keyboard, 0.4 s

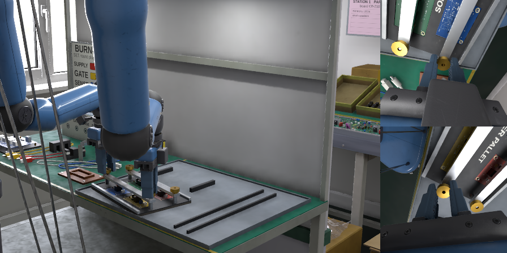R -101 510 1382, 1 100 0, 22 0 97, 24. L -236 510 1571, 0 100 0, -68 0 -73, 24. Base. Camera 572, 0 24 97, 100 0 0

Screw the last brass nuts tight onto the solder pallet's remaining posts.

R> d3 w2 e50 x5 L> e50 x5
